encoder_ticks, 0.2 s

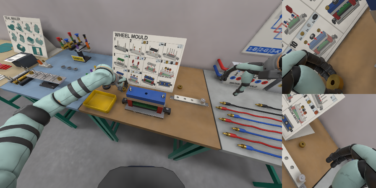R joints 123 112 -96 132 107 -78 71, 436 -332 1052, 0 0 -100, 100 -1 0, 65, tips 13 1 104, 20 78 106, 5 78 106. L joints 64 46 -45 99 73 -83 57, 590 115 866, 0 0 -100, -91 42 0, 24, tips 13 -20 105, 20 -56 105, 6 -56 105. Torso joints 189. Base. Head 1 39. Camera 179 0 1304, 64 1 -77, 1 -100 0
3452,3323,951,3553,3264,1164,2861,65,13,1,104,20,78,106,5,78,106,2771,2568,1533,3171,2876,1103,2696,24,13,-20,105,20,-56,105,6,-56,105,189,0,0,2048,2055,2489

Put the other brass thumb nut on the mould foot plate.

3452,3324,952,3553,3265,1163,2861,65,12,0,104,20,79,106,5,78,106,2791,2578,1538,3182,2904,1079,2712,8,14,-35,101,19,-51,104,6,-51,104,190,0,0,2048,2056,2489
